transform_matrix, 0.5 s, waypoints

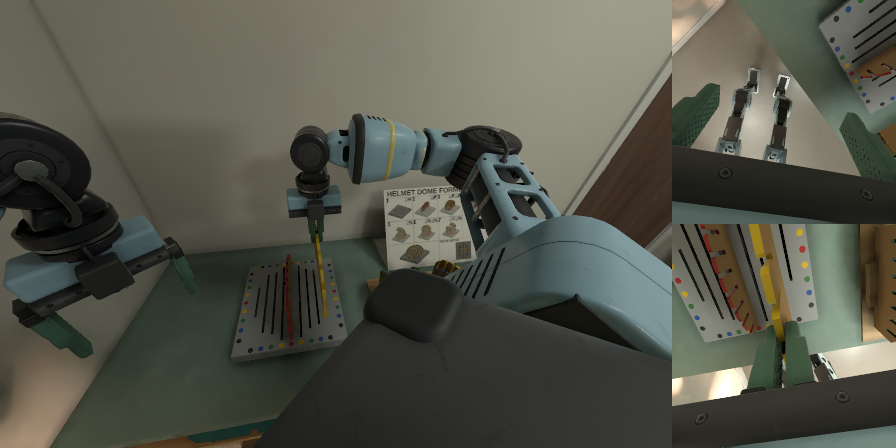R 430 -357 299, 1 -2 -100, -63 -78 1, 5. L 431 -31 357, 0 0 -100, 0 -100 0, 110. Base. Head -49 34. Camera 114 -67 626, 54 -62 -56, -75 -66 0
right matrix: 0.775 -0.631 0.012 0.430 -0.631 -0.776 -0.017 -0.357 0.020 0.006 -1.000 0.299; gripper: 0.005
left matrix: 1.000 0.001 0.001 0.431 0.001 -1.000 0.001 -0.031 0.001 -0.001 -1.000 0.357; gripper: 0.110
base: 0.000 0.000 0.000
head: -0.851 0.600

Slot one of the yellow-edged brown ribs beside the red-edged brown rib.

right matrix: 0.774 -0.632 0.026 0.523 -0.632 -0.775 -0.019 -0.303 0.032 -0.002 -0.999 0.291; gripper: 0.000
left matrix: 1.000 0.001 0.001 0.431 0.001 -1.000 0.000 -0.031 0.001 0.000 -1.000 0.358
